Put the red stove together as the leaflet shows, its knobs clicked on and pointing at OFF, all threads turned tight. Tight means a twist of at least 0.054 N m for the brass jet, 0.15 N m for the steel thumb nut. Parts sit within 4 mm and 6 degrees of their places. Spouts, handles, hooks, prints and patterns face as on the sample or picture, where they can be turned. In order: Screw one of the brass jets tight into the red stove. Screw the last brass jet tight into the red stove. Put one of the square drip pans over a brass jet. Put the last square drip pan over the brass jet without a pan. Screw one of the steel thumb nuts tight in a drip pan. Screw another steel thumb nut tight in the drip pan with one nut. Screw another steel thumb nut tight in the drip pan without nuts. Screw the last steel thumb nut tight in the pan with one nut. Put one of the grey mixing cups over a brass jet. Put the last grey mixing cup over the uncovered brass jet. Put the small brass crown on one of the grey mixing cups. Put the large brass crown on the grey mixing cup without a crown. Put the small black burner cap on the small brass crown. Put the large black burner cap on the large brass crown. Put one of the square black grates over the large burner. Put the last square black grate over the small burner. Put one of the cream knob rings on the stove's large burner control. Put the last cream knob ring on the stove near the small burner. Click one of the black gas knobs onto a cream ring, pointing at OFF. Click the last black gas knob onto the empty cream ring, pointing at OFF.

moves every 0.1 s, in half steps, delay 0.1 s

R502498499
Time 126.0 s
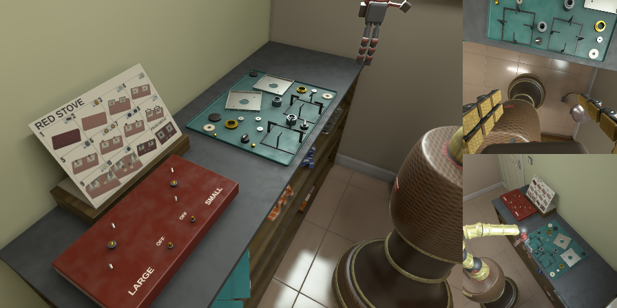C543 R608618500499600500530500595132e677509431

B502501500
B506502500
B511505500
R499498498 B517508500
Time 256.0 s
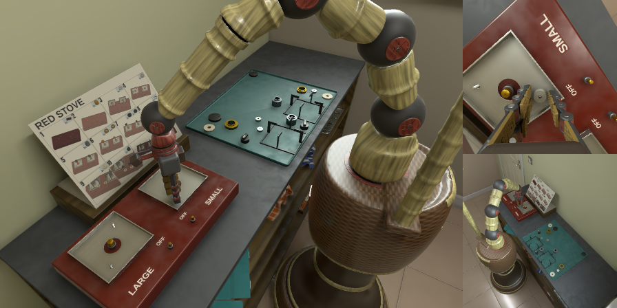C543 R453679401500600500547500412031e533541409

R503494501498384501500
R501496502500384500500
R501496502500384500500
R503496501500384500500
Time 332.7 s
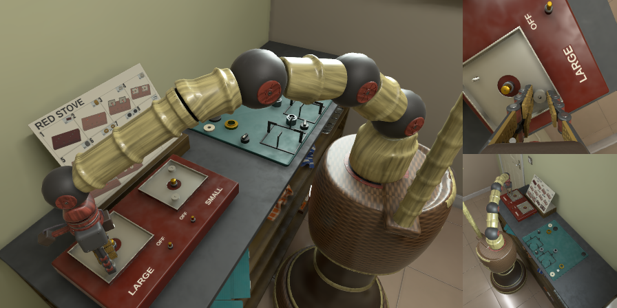C543 R419680345500600499550500413030e512572381

R503494501500494500506
R503490501500454500500
R503488501500410500500
R504488502500388500500
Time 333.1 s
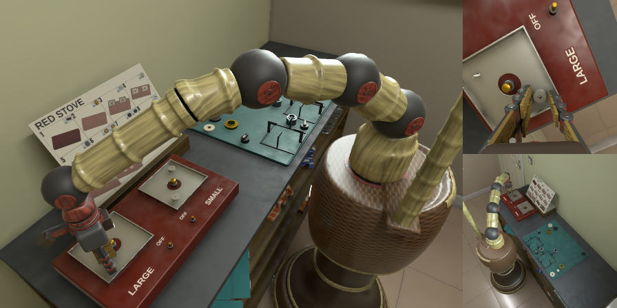C543 R419679345500600499561500421031e512572381

R504492502500384500500
R504496502500384500500
R504498502500384500500
R504496502500382500500
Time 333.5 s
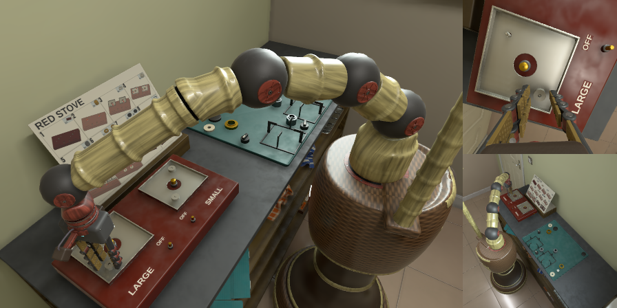C543 R419678345500600500600500491037e513572381

R503496501498382501500
R503496501498384501500
R504496502500384500500
R504494502500384500500
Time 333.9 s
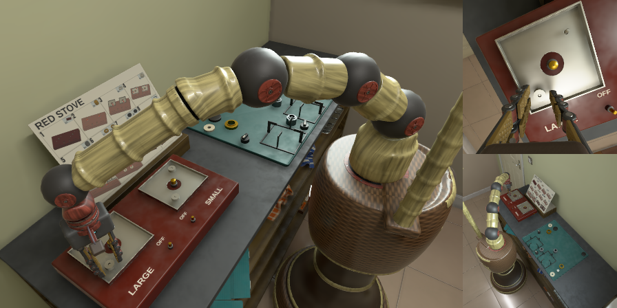C543 R419678345499600499572501569037e513572381

R503494501500384500500
R503496501500384500500
R503496501500384500500
R504496502500384500500
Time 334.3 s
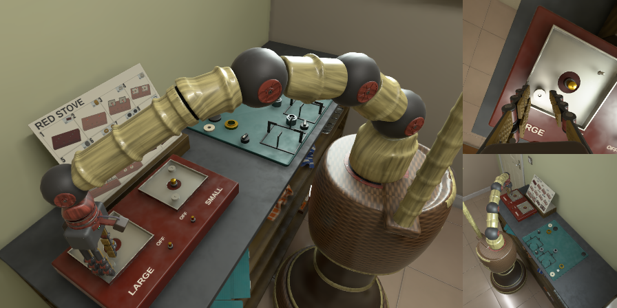C543 R419678345500600499496501600037e513572381

R504496502500382500500
R504496502500382500500
R503496501500384500500
R503496501500384500500
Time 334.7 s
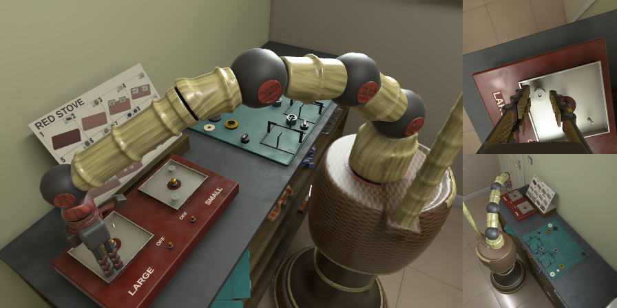C543 R419678345500600499422500562037e512572381

R505496501500384500500
R505496501498384501500
R504494502498384501500
R504496502500384500500
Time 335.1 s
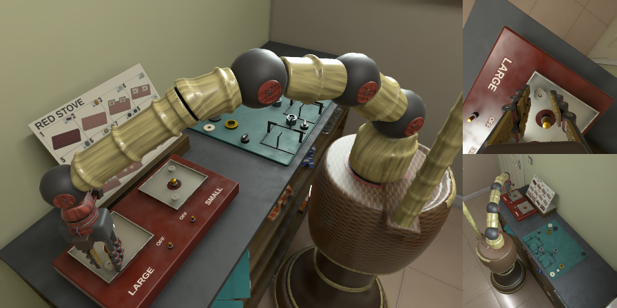C543 R419678345500600499402500483037e513572381

R503496501501384502494
R503496501500384500500
R503496501500384500500
R504500502498384501500
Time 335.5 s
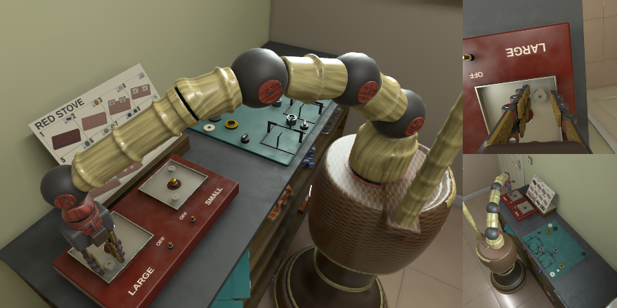C543 R419678345500600500448500415037e513572381

R504504502498390501476
R504500502500430500500
R503496501500474500500
hold
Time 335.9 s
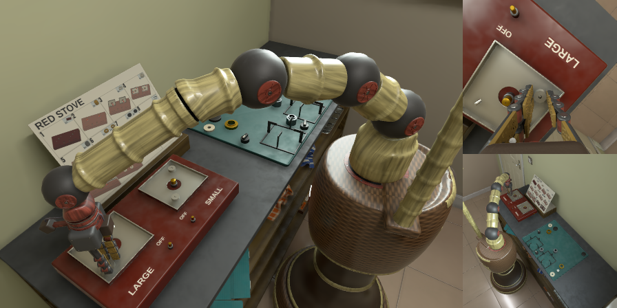C543 R419679345500600499517499401024e512572381

hold
hold
hold
hold
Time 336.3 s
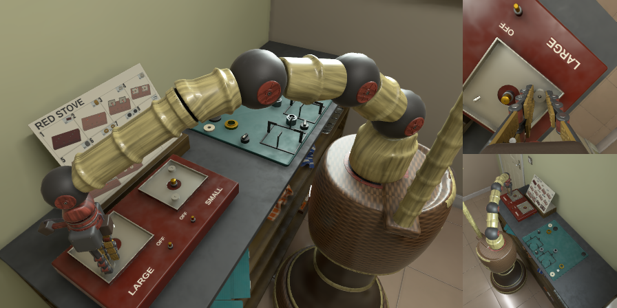C543 R419679345500600499519499402022e512572381

R504496502500508500500
R504496502500546500500
R504496502500590500500
R504496502500612500500
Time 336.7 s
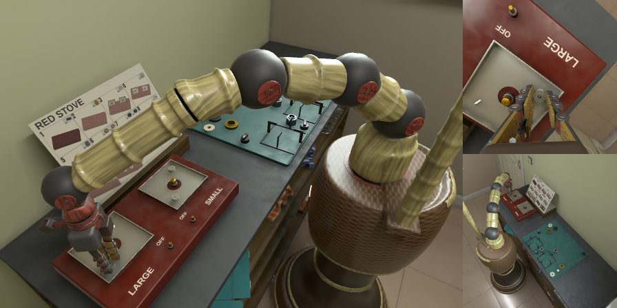C543 R419679345499600499506499400022e512572381

R504496502500616500500
R504496502500616500500
R505496501500618500500
R505496501500618500500
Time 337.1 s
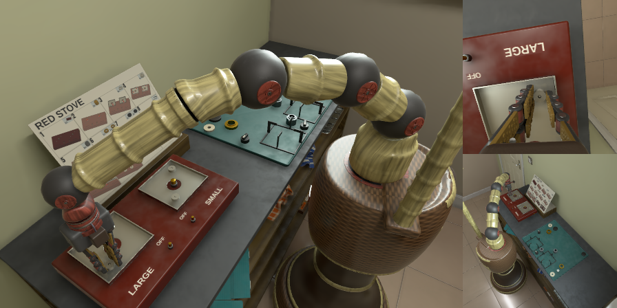C543 R419679345499600499430499428022e512572381

R505496501500616500500
R505496501500616500500
R505496501500616500500
R505496501500616500500
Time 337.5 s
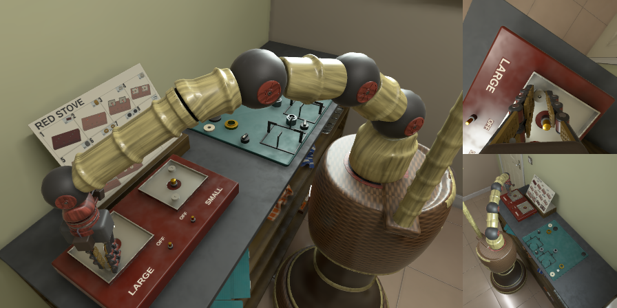C543 R419679345499600499400499505022e513572381

R505496501500618500500
R505496501500618500500
R505496501500616500500
R505496501500616500500
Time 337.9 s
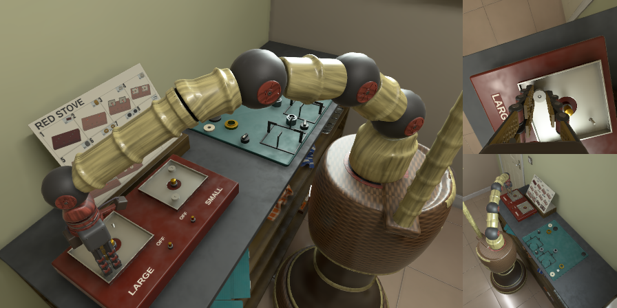C543 R419679345499600499438500579022e513572381

R505496501500616500500
R505496501500616500500
R505496501500616500500
R504496500500618500500
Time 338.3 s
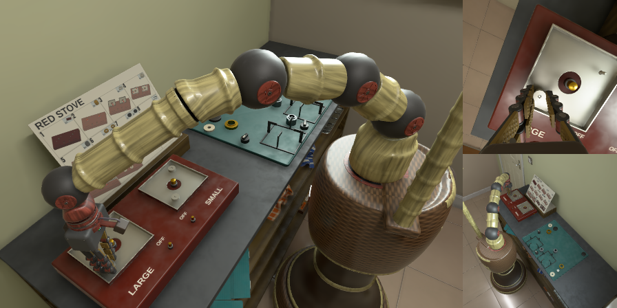C543 R419679345499600499518501598022e513572381

R503496501500618500500
R503496501500616500500
R504496502500616500500
R504496502500616500500
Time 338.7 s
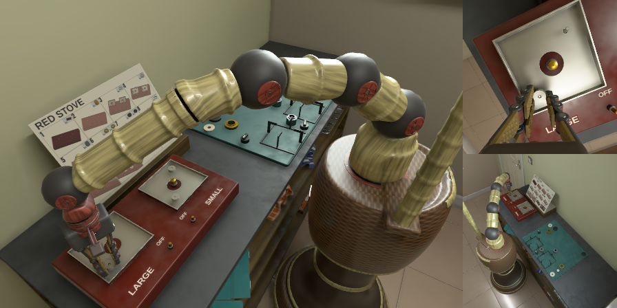C543 R419679345500600499586501551022e512572381

R504496502500616500500
R504496502500618500500
R504496502500618500500
R504496502500616500500
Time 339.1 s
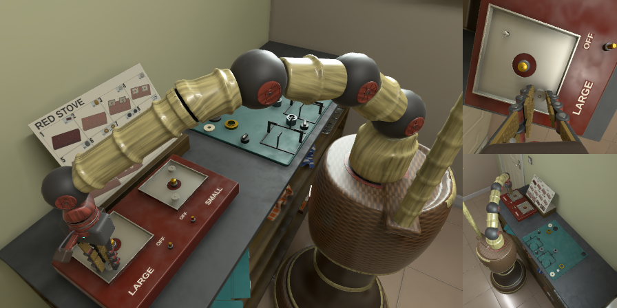C543 R419680345500600499595500469022e512572381

R504496502500608500500
R504496502500570500500
hold
R504496502500504500500
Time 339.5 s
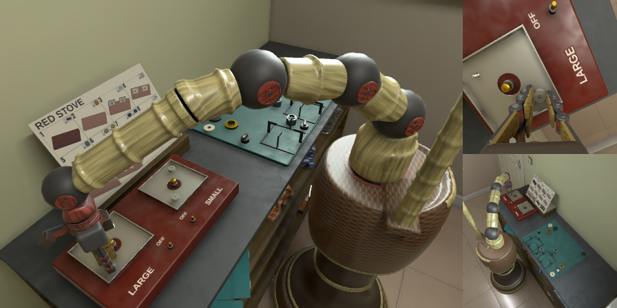C543 R419680345499600499552499414022e512572381

hold
R504496502500500500510
R504496502500500500509
hold
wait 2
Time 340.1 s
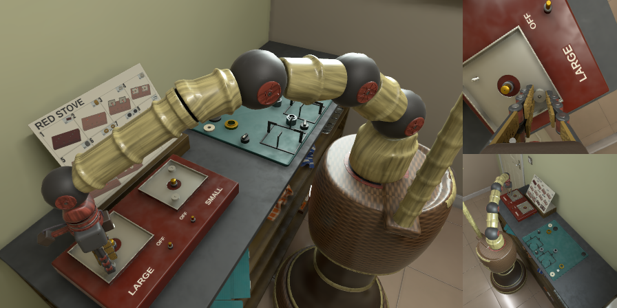C543 R419680345499600499549499413022e512572381

hold
R503494501500492500507
R503490501500452500500
R503486501500410500500
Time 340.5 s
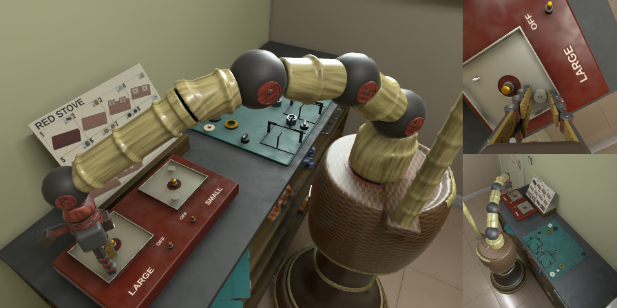C543 R419680345500600499551499414031e512573381

R504488502500388500500
R505492501500384500500
R505496501500382500500
R503496501498382501500
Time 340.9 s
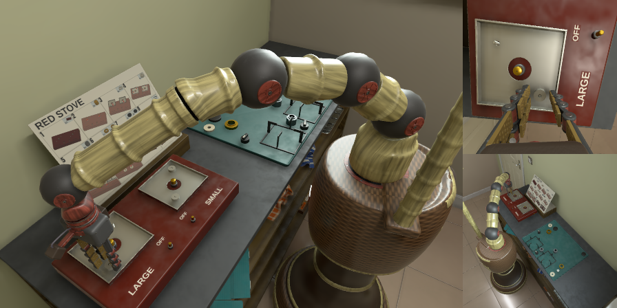C543 R419678345500600500596500471038e513572381

R504496502498384501500
R504496502500384500500
R503494501500384500500
R503494501500384500500
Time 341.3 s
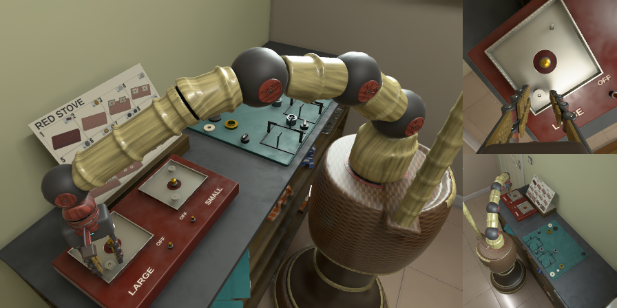C543 R419678345499600499585501553037e513572381

R504496502500384500500
R504496502500384500500
R504496502500384500500
R503496501500384500500
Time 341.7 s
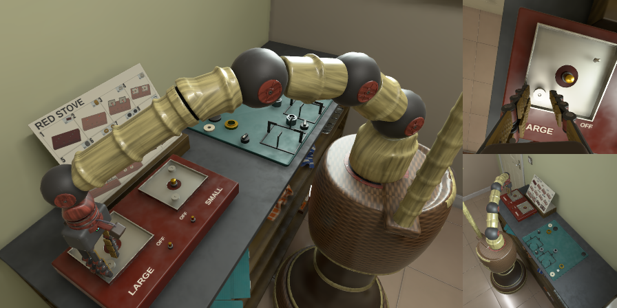C543 R419678345500600499517501599037e513572381

R503496501500384500500
R503496501500382500500
R504496502500382500500
R504496502500384500500
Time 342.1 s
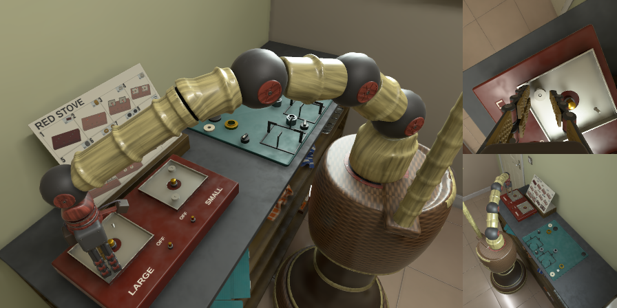C543 R419678345500600499437500577037e513572381

R504496502498384501500
R504496502498384501500
R504496502500384500500
R503494501501384502500
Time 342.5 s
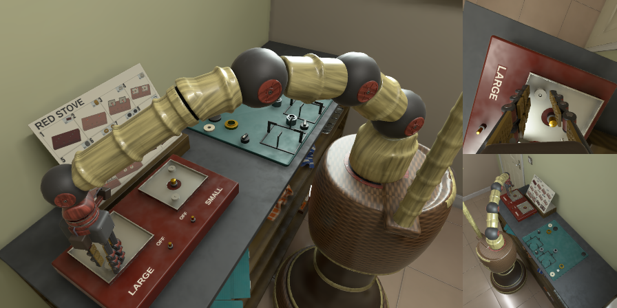C543 R419678345500600499400500504037e513572381

R503496501500384500500
R503496501500384500494
R504496502500384500500
R504496502500384500500
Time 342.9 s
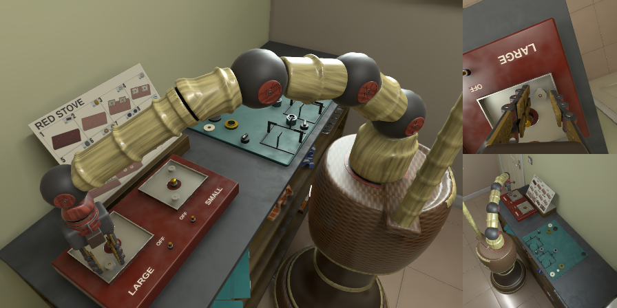C543 R419678345500600499431499428037e513572381

R504500502500382500500
R503502501498390501500
R503502501498430501476
hold
